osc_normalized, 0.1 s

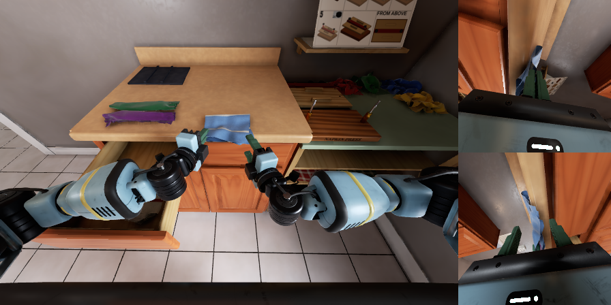R 544 -63 905, 95 29 -9, -9 -1 -100, 58. L 588 79 923, 95 -29 -16, 17 0 99, 2. Base. Head 0 49. Camera 209 0 1257, 66 0 -75, 0 -100 0

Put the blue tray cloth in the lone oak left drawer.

[0.008, 0.009, -0.002, 0.000, -0.007, 0.000, -0.01, 0.000, 0.000, 0.000, 0.000, 0.000, 0.000, 1.00, 0.000, 0.000, 0.000, 0.000, 0.000]
